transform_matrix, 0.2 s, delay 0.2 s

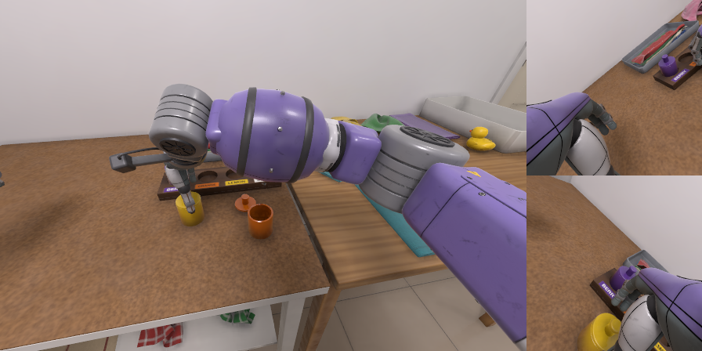R 582 76 75, 3 1 -100, 95 31 3, 70, tips 15 4 125, 21 89 126, 4 89 125, -13 90 121. L 524 364 162, 3 -1 -100, -99 14 -3, 72, tips 15 -3 124, 21 -90 126, 4 -90 125, -13 -91 121. Base. Head -11 35. Camera 212 -17 367, 80 -16 -58, -20 -98 0
right matrix: -0.309 0.951 0.028 0.582 0.951 0.308 0.006 0.076 -0.003 0.029 -1.000 0.075; gripper: 0.070; thumb: 0.015 0.004 0.125; index: 0.021 0.089 0.126; middle: 0.004 0.089 0.125; ring: -0.013 0.090 0.121
left matrix: -0.143 -0.989 0.029 0.524 -0.990 0.143 -0.008 0.364 0.004 -0.030 -1.000 0.162; gripper: 0.072; thumb: 0.015 -0.003 0.124; index: 0.021 -0.090 0.126; middle: 0.004 -0.090 0.125; ring: -0.013 -0.091 0.121
base: 0.000 0.000 0.000
head: -0.200 0.619

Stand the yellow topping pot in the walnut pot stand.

right matrix: -0.309 0.951 0.021 0.583 0.951 0.309 0.008 0.079 0.001 0.022 -1.000 0.060; index: 0.021 0.088 0.126; ring: -0.013 0.090 0.122
left thumb: 0.015 -0.003 0.125
